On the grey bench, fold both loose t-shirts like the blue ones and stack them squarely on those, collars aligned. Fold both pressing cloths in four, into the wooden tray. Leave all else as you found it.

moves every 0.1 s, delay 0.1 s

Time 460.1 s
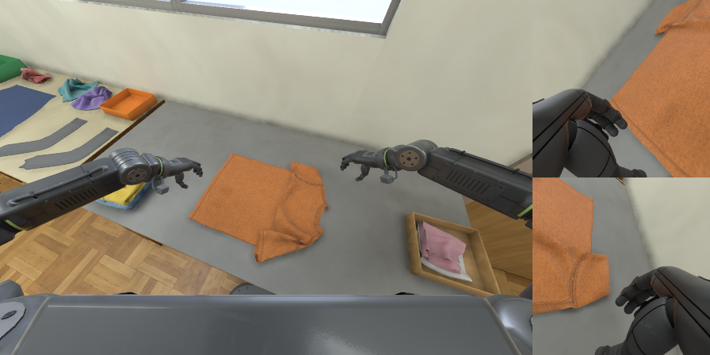C555 R575624343497600504437495578047t513510605i518569605m503569605r489570602l477572592e623562260 L437624337503600504441505419047t512491604i518431605m503431605r489431602l477429592e375566260 E500554

hold
hold
L502500499
hold
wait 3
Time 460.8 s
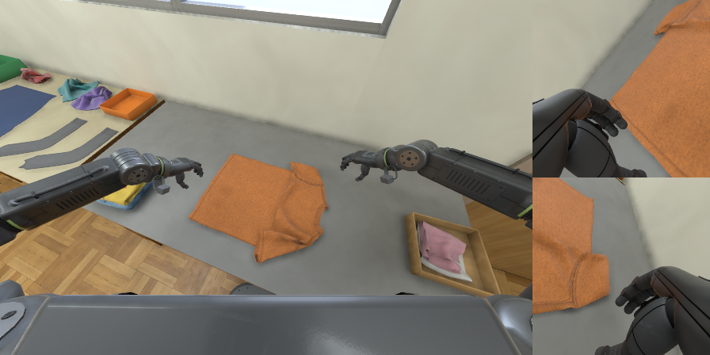C555 R575624343497600504437495577047t513510605i518569605m503569605r489570602l477572592e623562260 L437624337503600504441505419047t512491604i518431605m503431605r489431602l477429592e375566260 E500554

B500503496
B499514484
B499528466
L496500499 B499541450
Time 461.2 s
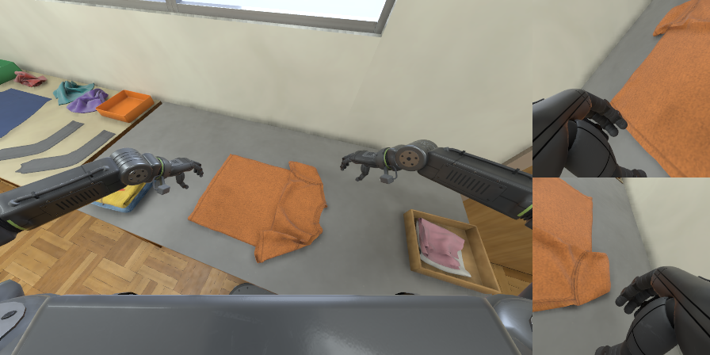C555 R574625343496600504437495577047t513510605i518569605m503569605r489570602l477572592e622561262 L437624337502600504441505419047t512491604i518431605m503431605r489431602l477429592e374566259 E500554

B499551440
B499556434
B499556433
B499552437
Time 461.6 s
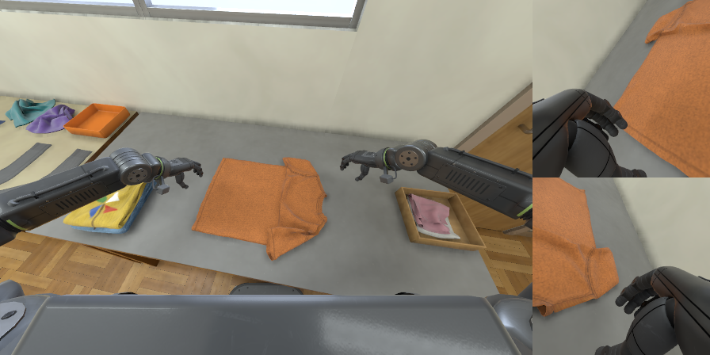C554 R575624343497600504437495577047t513510605i518569605m503569605r489570602l477572592e624562261 L438624337503600504441505419047t512491604i518431605m503431605r489431602l477429592e376566261 E500554

B499543447
B499531462
B499517480
hold
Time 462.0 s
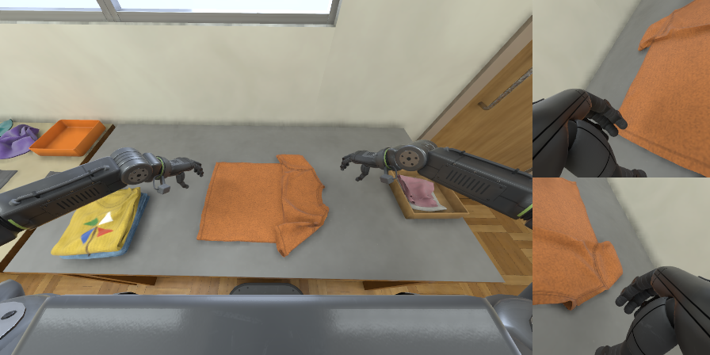C555 R575624343497600504437495578047t513510605i518569605m503569605r489570602l477572592e625562260 L438625337503600504441505419047t512491604i518431605m503431605r489431602l477429592e377566261 E500554

hold
hold
hold
hold
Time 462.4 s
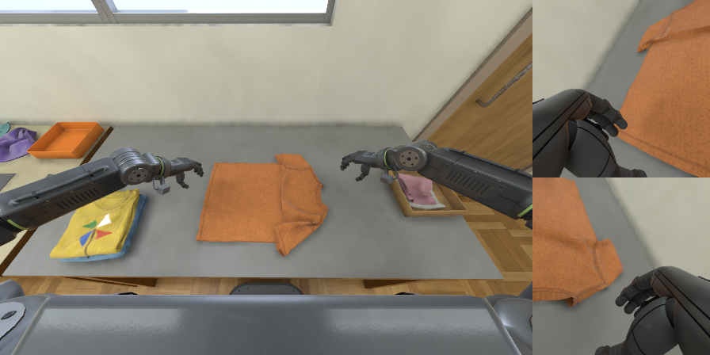C555 R574624343497600504437495577047t513510605i518569605m503569605r489570602l477572592e623562260 L437624337503600504441505419047t512491604i518431605m503431605r489431602l477429592e374566261 E500554

B499501500
B490504500
B476510500
B463516500
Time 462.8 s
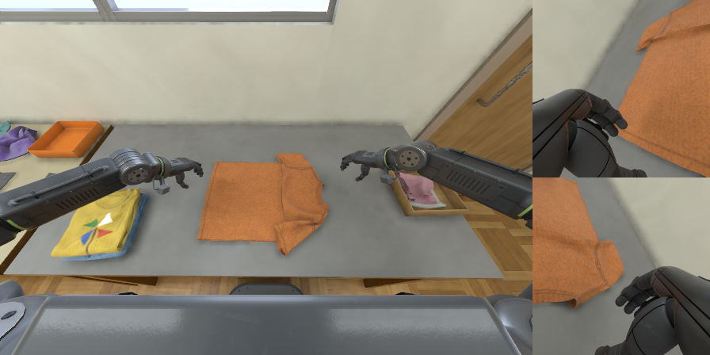C555 R574625342496600503437495577047t513510605i518569605m503569605r489570602l477572592e623561257 L437625336503600504441504419047t512491604i518431605m503431605r489431602l477429592e374566258 E500554

B455519500
B453520500
B457518500
B468514500
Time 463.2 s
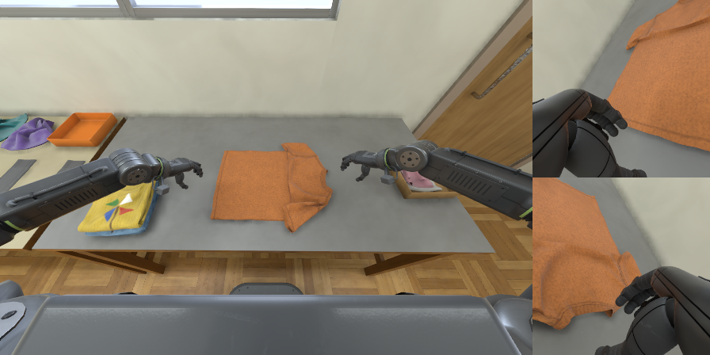C554 R575623343497600504437495577047t513510605i518569605m503569605r489570602l477572592e624562262 L438624338503600505441506419047t512491604i518431605m503431605r489431602l477429592e376566262 E500554

B484507500
hold
hold
hold
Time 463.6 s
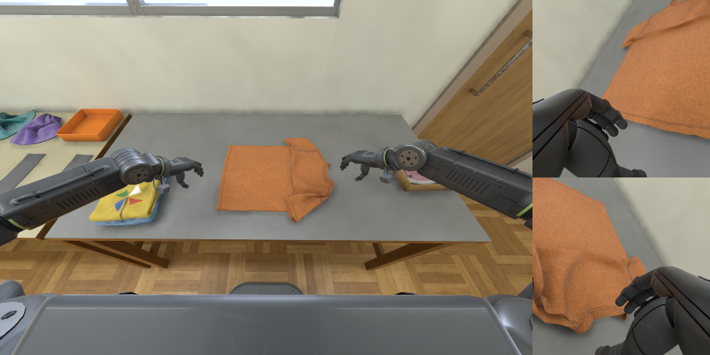C555 R575624343497600504437495578047t513510605i518569605m503569605r489570602l477572592e623562260 L437624337503600504441505419047t512491604i518431605m503431605r489431602l477429592e375566261 E500554

hold
hold
hold
hold
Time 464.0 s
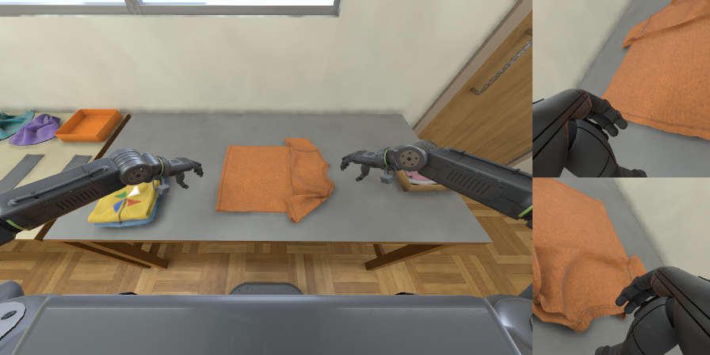C554 R575624343497600504437495577047t513510605i518569605m503569605r489570602l477572592e624562260 L437624337503600504441505419047t512491604i518431605m503431605r489431602l477429592e375566261 E500554

hold
hold
hold
R492499496500502500500 L504500496500499500500
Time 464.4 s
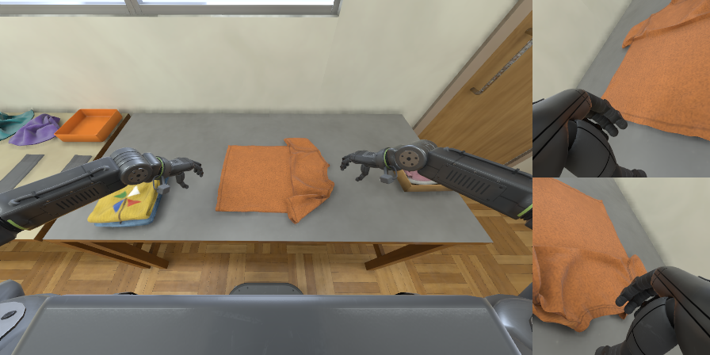C555 R574624343497600504437495577047t513510605i518569605m503569605r489570602l477572592e623562260 L437624337503600504441505419047t512491604i518431605m503431605r489431602l477429592e375566260 E500554

R484499495500503500500 L509501495500497500500
R475500493500505500500 L515502494500495500500
R471501491499506499500 L518503493500494500500
R466502490499508499500 L521505491500493500500r500499500
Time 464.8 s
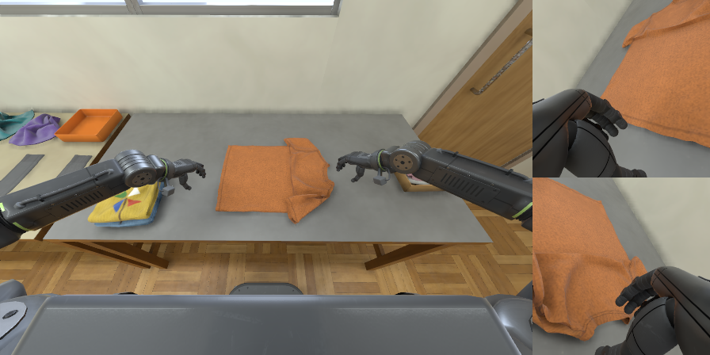C555 R569624342497600504440495580047t513510605i518569605m503569605r489570602l477572592e623562261 L440625336503600504444505417047t512491604i518431605m503431605r489431602l477429592e375567261 E500554

R463503489499509499500t500501500i500499500l500499500 L522507490500492500500
R461504489499510500500m500499500l499500499 L523509490500491500500
R460505489499510500500r500499500l500499500 L523511490500490500500
R460507489499510500500 L522512490500490500500
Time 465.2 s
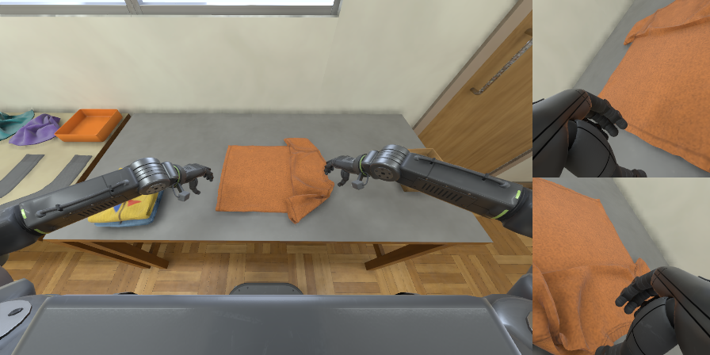C555 R557626339498600502448497586046t513510605i518569605m503569605r489570602l477571592e621565264 L448627333502600504452505412047t512491604i518431605m503431605r489430602l477429592e377571263 E500554

R460509489499511499500l500499500 L521514491500490500500
R462510490499511499500 L519515491500490500500
R463511490499511499500l500499500 L517516492500489500500
R465512491499511500500i500499500m500499500 L515516493500490500500
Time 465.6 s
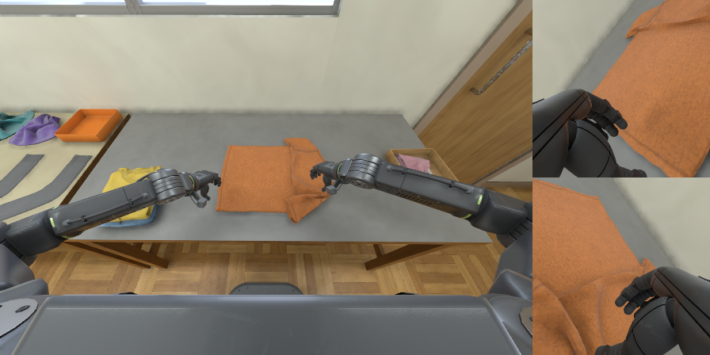C555 R544629335500600501459499591046t513510605i518569605m503568605r489569602l477570592e616572270 L454632330502600504463504407047t512491604i518431605m503431605r489430602l477429592e381578266 E500554

R468513492499511500500e478521519 L513517494500491500500
R472516493500510500500e478520517 L511518495500493500500
R475518493500509499500 L509519496500494500500
R478521494500508499500 L507519496500495500500
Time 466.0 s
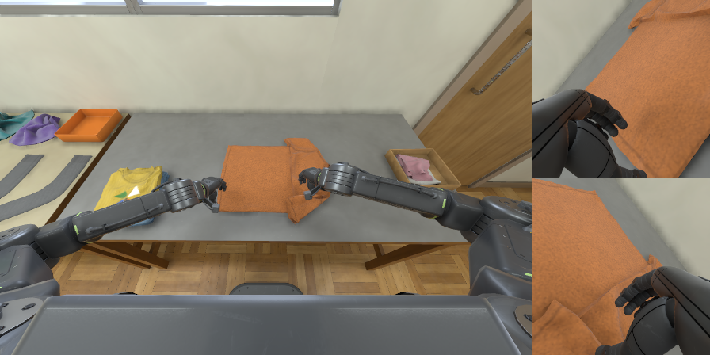C555 R534634333500600500471500596045t513510605i518568605m503568605r489569602l477570592e610579277 L458638328501600504472504404047t512491604i518431605m503431605r489430602l477429592e385585267 E500554

R481523495500507500500 L506518497500496500500
R485523496500506500500 L505516497500496500500
R489520497500505500500 L503514498
R493513497 L502509499
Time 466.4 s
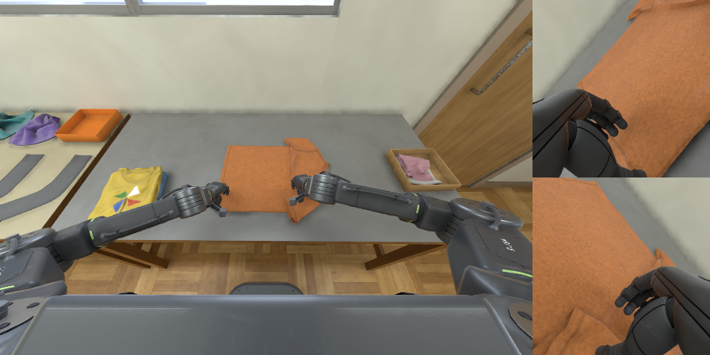C555 R528641332500600500479500598045t513510605i518568605m503568605r489569602l477570592e603586279 L460644328501600504477504403047t512491604i518431605m503431605r489430602l477429592e388590267 E500554

R497507498 L501505499
hold
hold
hold
